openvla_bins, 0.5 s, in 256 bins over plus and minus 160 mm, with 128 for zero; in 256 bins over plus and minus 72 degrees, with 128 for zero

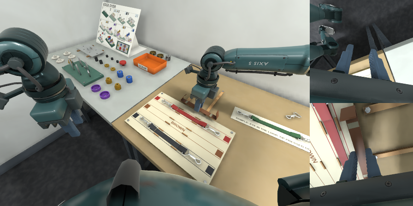R 180 15 545, 2 71 70, 66 -54 52, 18. L -216 64 364, 0 70 71, -19 -70 69, 32. Base. Camera 445, 0 -70 -71

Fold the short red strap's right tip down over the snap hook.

67 167 96 129 127 129 1 128 128 128 128 128 128 75 128 128 128
